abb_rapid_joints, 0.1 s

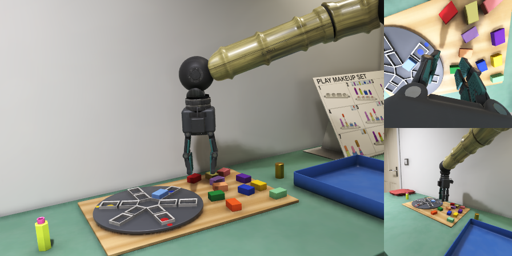R joints 112 23 58 81 115 72 90, 861 -76 87, -1 0 -100, -67 -74 0, 45. Torso joints 499. Camera 142 492 371, 78 -59 -20, -61 -79 -5
MoveAbsJ [112.2,23.2,57.7,81.4,115.2,72.0,90.4], vmax, fine, tool0;
g_MoveTo 45.3;
Set_torso [499.2];

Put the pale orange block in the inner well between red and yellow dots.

MoveAbsJ [111.9,26.9,57.6,83.7,113.7,72.1,80.9], vmax, fine, tool0;
